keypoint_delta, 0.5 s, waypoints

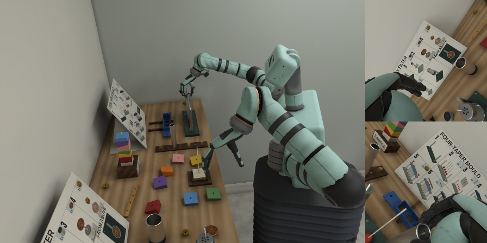R -30 674 1561, 0 100 -1, -98 0 -18, 19, tips 13 23 104, 20 54 105, 5 54 105. L 68 525 697, 3 98 -21, 100 -1 10, 81, tips 13 10 103, 18 -89 104, 3 -90 105. Base. Camera 1748, -4 47 88, 100 9 0

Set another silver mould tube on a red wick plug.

R500543500486501497516500503t502519494i498490497m500491497 L500500500 B500500500
